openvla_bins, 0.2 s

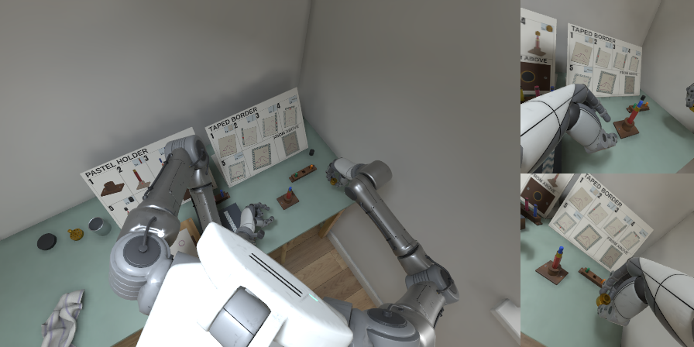R 286 27 1099, 0 47 88, -51 -76 40, 16, tips 16 33 134, 26 66 136, 7 64 135, -11 46 61. L 32 152 1084, 70 3 71, 41 80 -43, 13, tips 15 -30 134, 17 -71 136, 7 -47 80, -11 -43 71. Base. Camera 1139, 0 -47 -88

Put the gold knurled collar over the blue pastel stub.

93 125 116 127 117 108 2 128 128 128 128 128 128 128 128 128 128 128 128 128 128 128 128 128 128 32 128 128 128 128 128 128 128 128 128 128 128 128 128 128 128
